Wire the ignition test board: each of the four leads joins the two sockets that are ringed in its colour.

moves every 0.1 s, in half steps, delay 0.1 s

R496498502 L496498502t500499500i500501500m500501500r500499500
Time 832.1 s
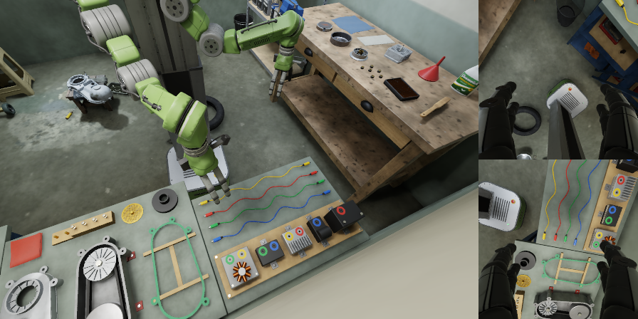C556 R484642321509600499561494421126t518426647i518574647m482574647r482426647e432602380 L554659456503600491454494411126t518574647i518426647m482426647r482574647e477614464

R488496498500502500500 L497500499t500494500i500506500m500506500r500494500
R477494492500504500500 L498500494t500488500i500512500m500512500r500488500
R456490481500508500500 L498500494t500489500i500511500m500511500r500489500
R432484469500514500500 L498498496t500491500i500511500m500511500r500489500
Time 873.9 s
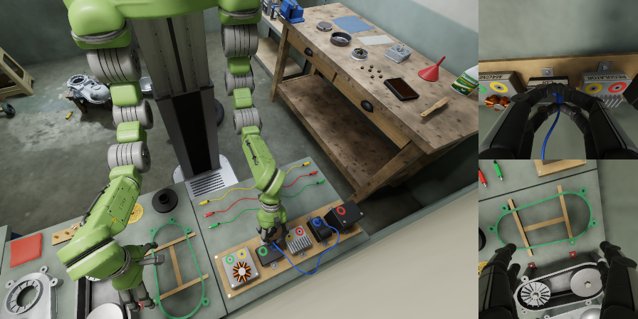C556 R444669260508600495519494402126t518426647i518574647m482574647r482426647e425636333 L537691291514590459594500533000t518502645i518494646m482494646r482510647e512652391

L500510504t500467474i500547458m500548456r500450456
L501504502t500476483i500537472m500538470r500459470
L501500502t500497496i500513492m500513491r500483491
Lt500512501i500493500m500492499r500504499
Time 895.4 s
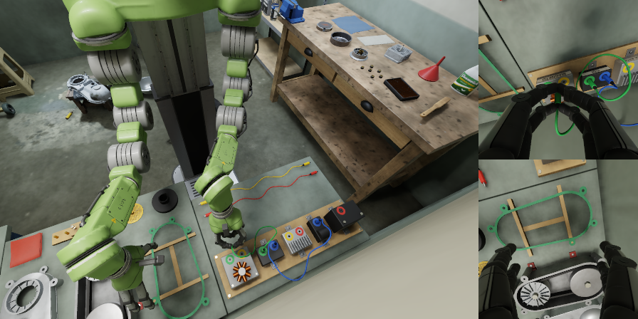C556 R444670260508600495519494402126t518426647i518574647m482574647r482426647e425635334 L502678285517594470598488518000t518503645i518494646m482491646r482508646e498639378

L499504481484494513500
L501502493
L502502499
hold
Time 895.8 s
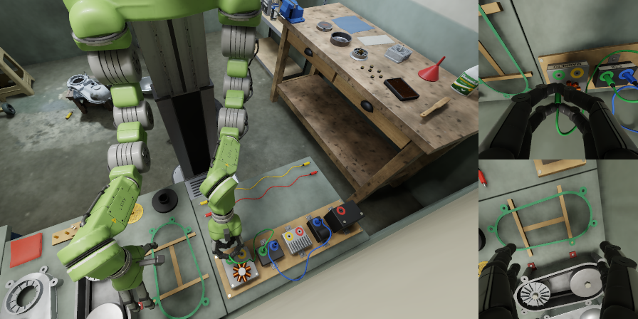C556 R444669260508600495519494402126t518426647i518574647m482574647r482426647e425635334 L500679279510591459597500524000t518503645i518494646m482491646r482508646e499641379

hold
hold
hold
L502498506
hold
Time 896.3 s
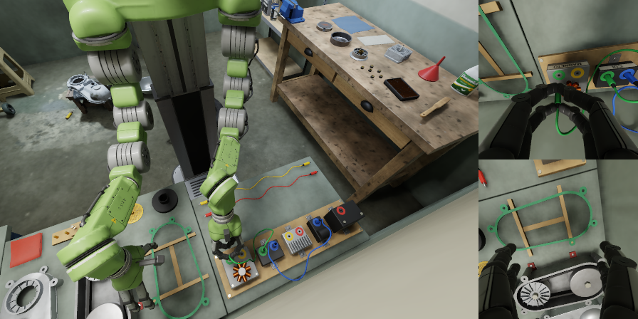C556 R444669260508600495519494402126t518426647i518574647m482574647r482426647e425635333 L500679279510591459597500524000t518503645i518494646m482491646r482508646e499642379

hold
hold
L502504504
L502514504
L502524506
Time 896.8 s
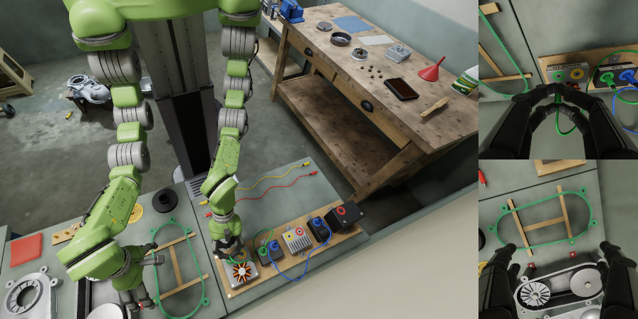C556 R444669260508600495519494402126t518426647i518574647m482574647r482426647e425635333 L500680279510591459597500524000t518503645i518494646m482491646r482508646e500642379

L503530507
L501530508
L500526506
L502520504
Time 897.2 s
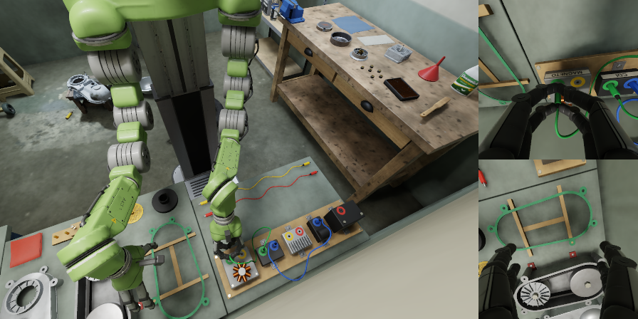C556 R444669260508600495519494402126t518426647i518574647m482574647r482426647e425635333 L500687280510591459597500524000t518503645i518494646m482491646r482508646e500645381

L501514502
L501510502
L502512504
L502516506
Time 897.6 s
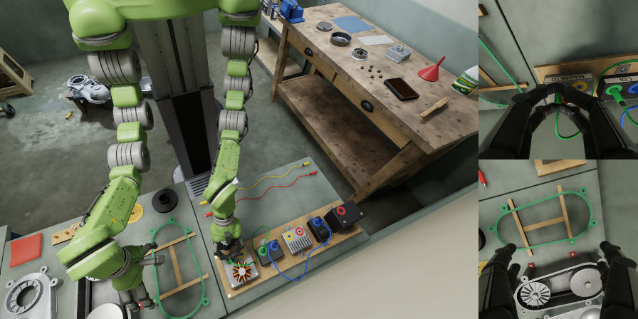C556 R444669260508600495519494402126t518426647i518574647m482574647r482426647e425635333 L500689280510591459597500524000t518503645i518494646m482491646r482508646e500646381

L502520506
L502524506
L503528507m500549457
L503528507
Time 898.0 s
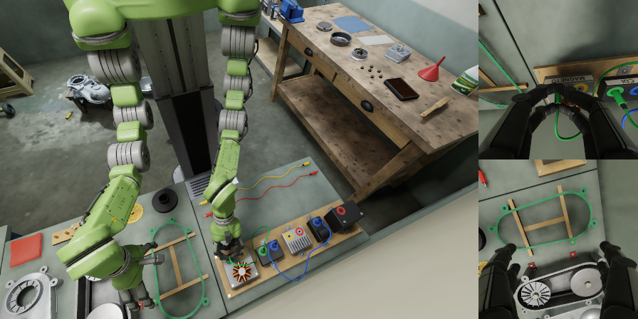C556 R444669260508600495519494402126t518426647i518574647m482574647r482426647e425635333 L500691280510590458597501524000t518503645i518494646m482491646r482508646e500647382

L504524505
hold
hold
hold
L502506506
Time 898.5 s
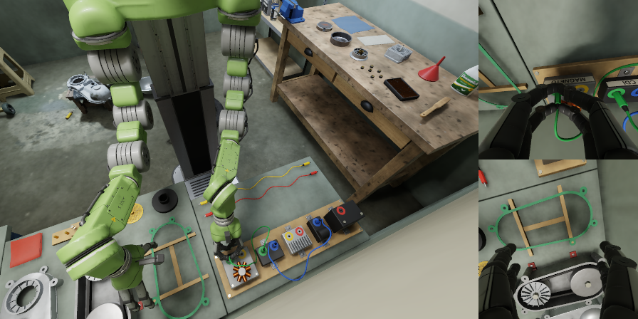C556 R444669260508600495519494402126t518426647i518574647m482574647r482426647e425635333 L500691280510590457597501524000t518503645i518494646m482491646r482508646e500648382

L501494502
L503492501
L501492502
hold
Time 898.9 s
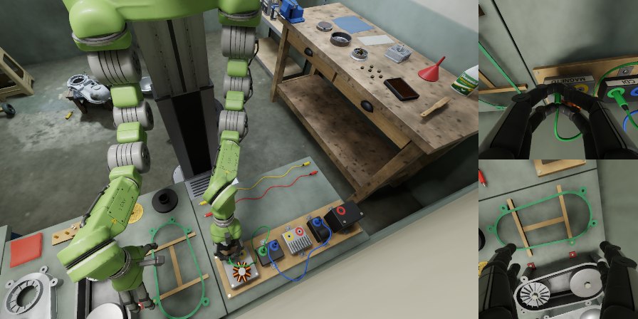C556 R444670260508600495519494402126t518426647i518574647m482574647r482426647e425636333 L500691279510591459597500524000t518503645i518494646m482491646r482508646e500647382

hold
hold
hold
hold
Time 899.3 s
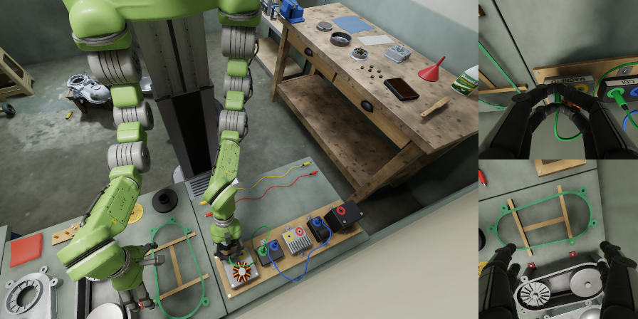C556 R444669260508600495519494402126t518426647i518574647m482574647r482426647e425635334 L500691280510591460597500524000t518503645i518494646m482491646r482508646e500646381

L502494504
L502496504
L502502504
L502508506
L503514507
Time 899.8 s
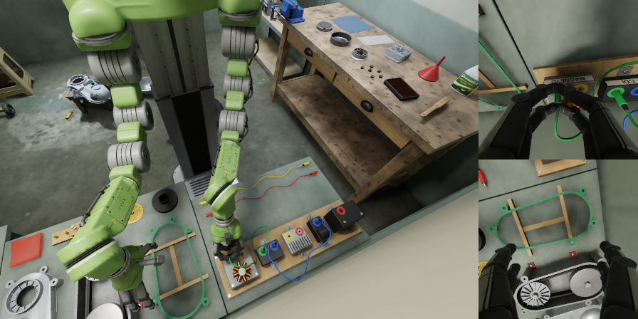C556 R444669260508600495519494402126t518426647i518574647m482574647r482426647e425635334 L500691279510591459597500524000t518503645i518494646m482491646r482508646e500646381

L502518506
L502514506
L502508504t500466474i500548457m500549458r500452458
L502504504t500475482i500538470m500540471r500461471
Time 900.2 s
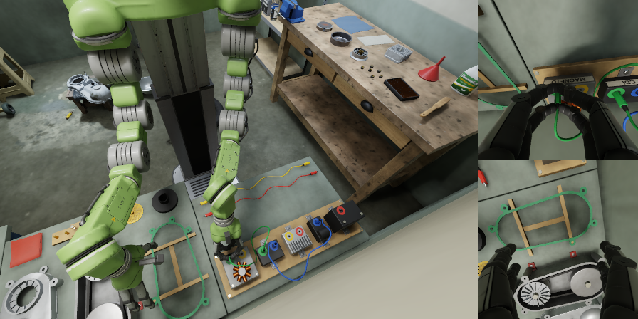C556 R444669260508600495519494402126t518426647i518574647m482574647r482426647e425635333 L500691280510590458597501524000t518503645i518494646m482491646r482508646e500647382

L502500504t500496495i500513491m500515491r500485491
L502498504t500512501i500492500m500495500r500506500
L502496504t500506501i500495501m500499500r500502500
L500488506t500509502i500490502m500494501r500508501
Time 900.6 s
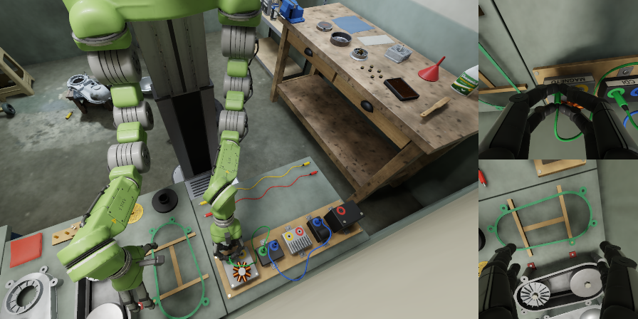C556 R444670260508600495519494402126t518426647i518574647m482574647r482426647e425635333 L500691280510591459597500524001t518509645i518493645m482489646r482510645e500647382

L498480512t500508501i500490501m500490501r500510501
L499472518501502497500m500492501r500508501
L500464522503504492500t500502500i500497500m500498500r500502500
L506466530508510484500t500505500i500494500m500496500r500504500
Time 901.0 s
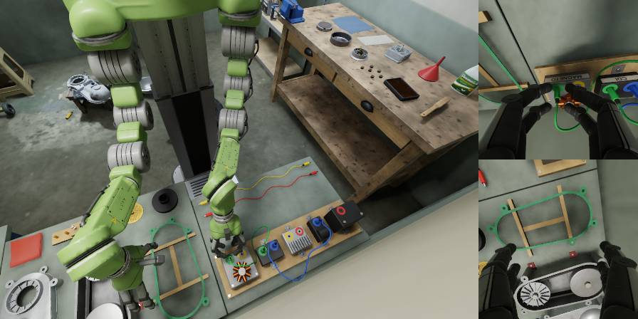C556 R444669260508600495519494402126t518426647i518574647m482574647r482426647e425635333 L500686282511591460597499523020t518518647i518482646m482481647r482519647e500646383

L514470540516516476500r500504500
L528478553524522469500r500504500
L542482561526526463500
L558488569530526462500
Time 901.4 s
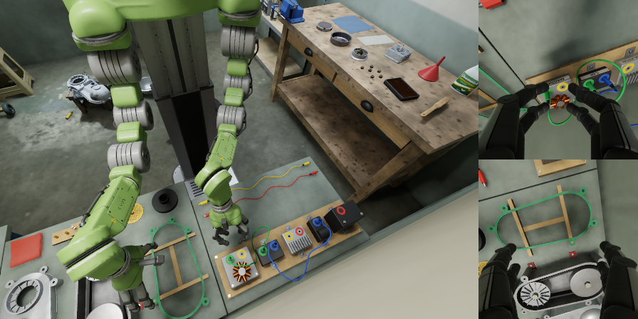C556 R444670260508600495519494402126t518426647i518574647m482574647r482426647e425635333 L504681291524592469597477508029t518522647i518477646m482478647r482522647e498644384

L574492576533526463500
L585496578534524467500
L591500580535524469500
L593502581536522471500
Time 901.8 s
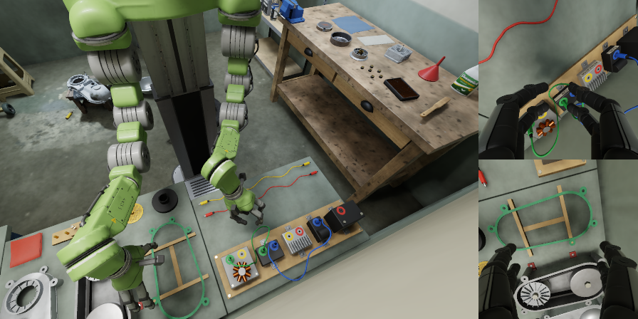C556 R444669260508600495519494402126t518426647i518574647m482574647r482426647e425635333 L521679307543589483587455482029t518523647i518477646m482477647r482523647e500645391

L595504580534520473500
L597506579535518475500
L596508578537518479500
L594510576537518479500
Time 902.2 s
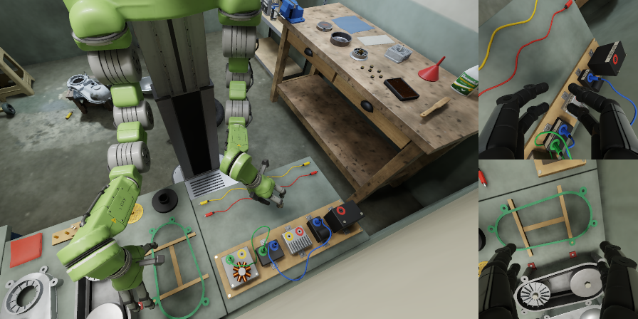C556 R444669260508600495519494402126t518426647i518574647m482574647r482426647e425635333 L541680324557582497573447457029t518523647i518477646m482477647r482523647e504650399

L594512576537516481500
L594516576539516480500
L591518575542516481500
L589522576546516481500
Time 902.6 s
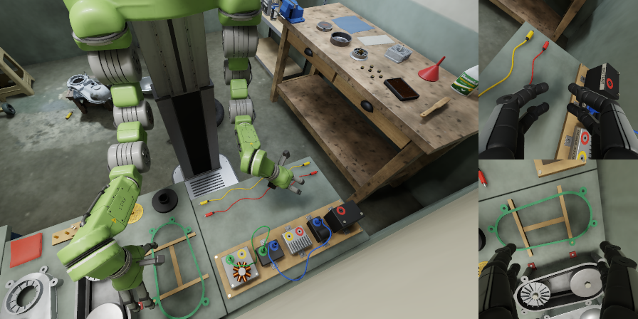C556 R444669260508600495519494402126t518426647i518574647m482574647r482426647e425635333 L562682341569572511559454434029t518523647i518477646m482477647r482523647e507655407

L585524576549514482500
L576528571552514483500
L565530564552512485500
L548530554549510487500
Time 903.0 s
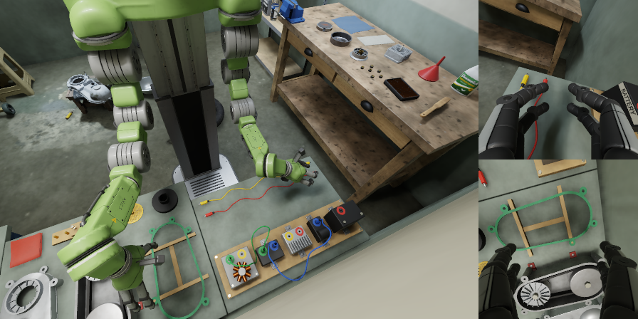C556 R444669260508600495519494402126t518426647i518574647m482574647r482426647e425635333 L579687356578556527547476415030t518523647i518477646m482477647r482523647e509660413

L532528543543508489500
L518520529531506492500
L509512518517504495500
L504506509508502499500
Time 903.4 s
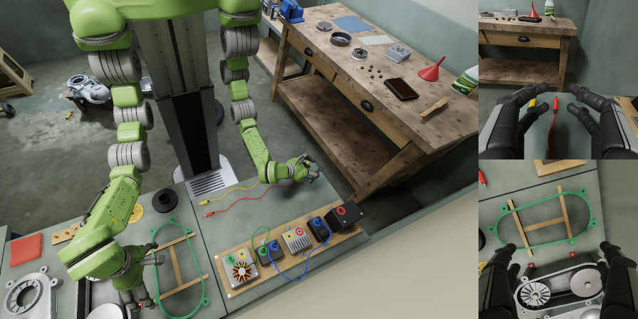C556 R445669260508600495519494402126t518426647i518574647m482574647r482426647e425635333 L586692364583543536542496409030t518523647i518477646m482477647r482523647e509663414

hold
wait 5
L498500501
hold
hold
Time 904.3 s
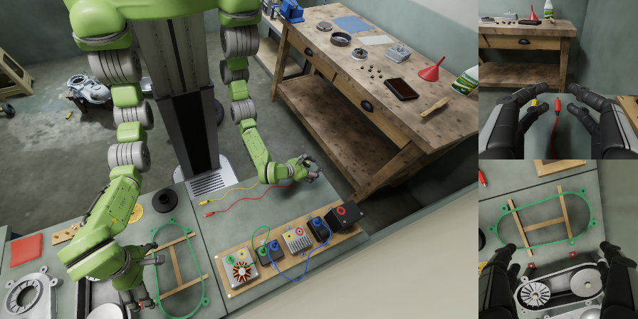C556 R444669260508600495519494402126t518426647i518574647m482574647r482426647e425635333 L586693365583541537541499409030t518523647i518477646m482477647r482523647e509663415

hold
L502504504t500495500i500504500m500505500r500495500
L504512505502500499500
L506524504i500504500
L506532504t500497499i500504499m500505498r500495498
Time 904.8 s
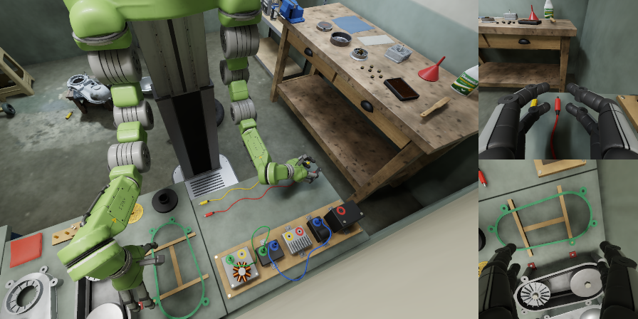C556 R444669260508600495519494402126t518426647i518574647m482574647r482426647e425635333 L586694365583541537541500409023t518519647i518479646m482480647r482520647e510663415

L505532507t500491497i500512496m500513495r500487496
L504528505t500500501i500501500m500499500r500500501
L502522504t500503501m500496502r500504502
L500514500i500495502r500506502
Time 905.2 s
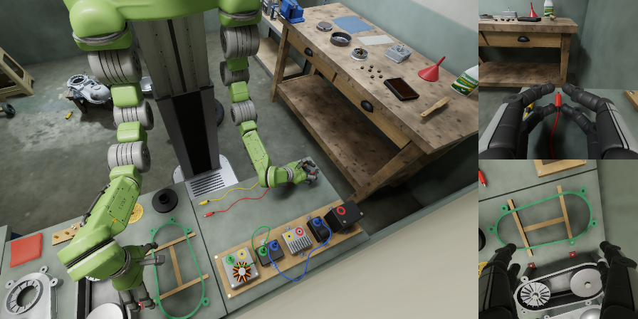C556 R445669260508600495519494402126t518426647i518574647m482574647r482426647e425635333 L588701365583541538541500409009t518513645i518487644m482489644r482511645e510665414

hold
hold
Lt500497500i500502501m500503500r500497500
Lt500495500i500504500m500505500r500495500
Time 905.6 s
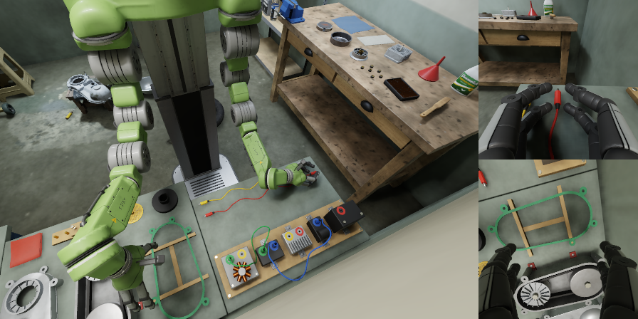C556 R444669260508600495519494402126t518426647i518574647m482574647r482426647e425635333 L588703365583541537541500409019t518518647i518483646m482483647r482517647e510665414

Lt500495500i500505500m500506500r500495500
Lt500495500i500505500m500506500r500495500
Lt500495500i500505500m500506500r500495500
Lt500495500i500505500m500506500r500495500
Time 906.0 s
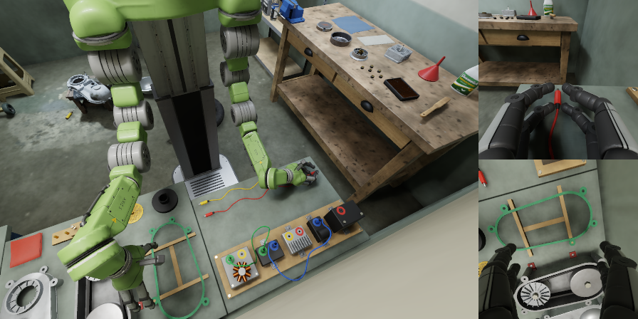C556 R444669260508600495519494402126t518426647i518574647m482574647r482426647e425635333 L588703365583541537541500409009t518512647i518487647m482488647r482512647e510665414

Lt500495500i500505500m500501500r500499500
Lt500495500i500505500
Lt500497499i500505498m500508497r500492497
Lt500486492i500521488m500526487r500475487
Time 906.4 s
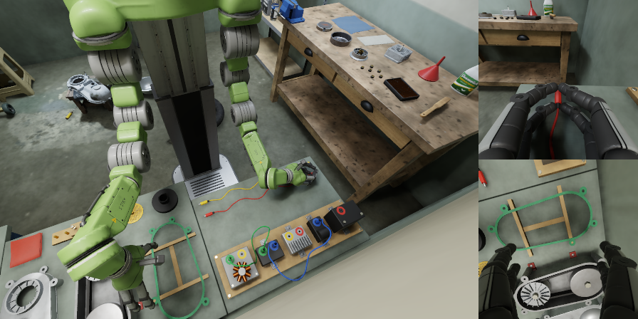C556 R444669260508600495519494402126t518426647i518574647m482574647r482426647e425635333 L588703365583541537541500409000t518506647i518492647m482490648r482511647e510665414

Lt500491495i500514492m500519491r500482492
Lt500479487i500530480m500535478r500466479
Lt500468476i500544463m500548459r500452460
Lt500465473i500547458m500551454r500449455
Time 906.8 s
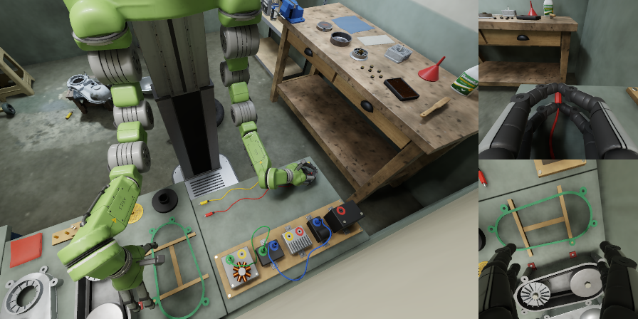C556 R444669260508600495519494402126t518426647i518574647m482574647r482426647e425635333 L588703365583541537541500409000t518504646i518494645m482492647r482509647e510665414

Li500546458m500550454
Lt500467474
hold
Lt500467474
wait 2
L502494499494498500500
L504486494485496500500
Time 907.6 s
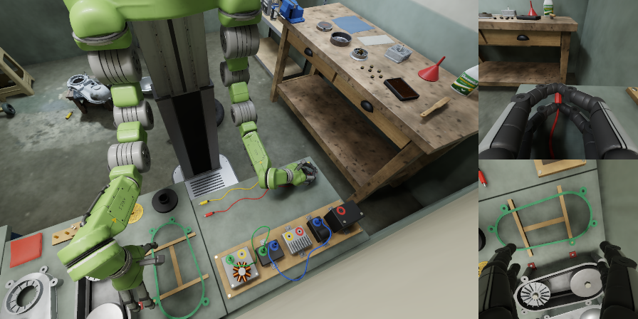C556 R444669260508600495519494402126t518426647i518574647m482574647r482426647e425635333 L588703365583541537541500409000t518503645i518495645m482493647r482509647e510665414

L508474488472494500500
L511462480460492503500
L515452472450488505500
L515446468445486507500
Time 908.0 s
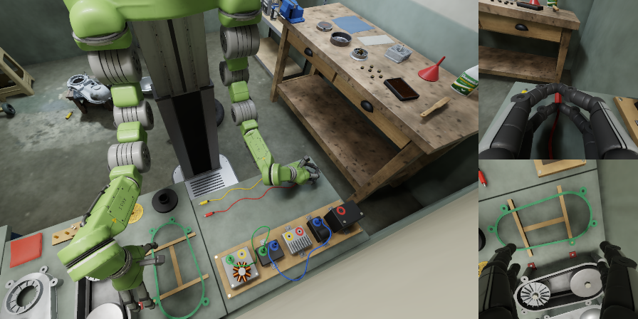C556 R445669260508600495519494402126t518426647i518574647m482574647r482426647e425635333 L589699363582546534544487411000t518503645i518495645m482493647r482508647e511664414

L512446467444484510500
L512446465444480510500
L511446463444478512500
L510446461448478515500
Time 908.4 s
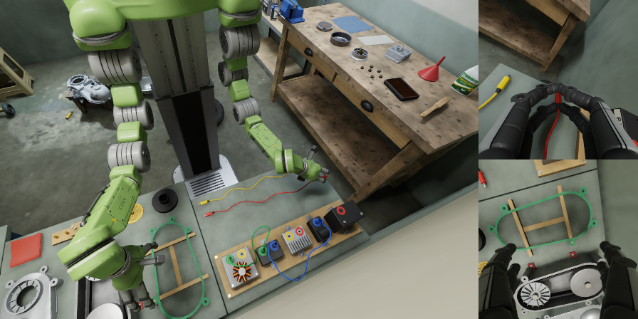C556 R444669260508600495519494402126t518426647i518574647m482574647r482426647e425635333 L592687354575564518557453433000t518503645i518495645m482493647r482508647e513660412

L508448462448476517500
L508450462449474518500
L508454460451472522500
L508456460453472523500
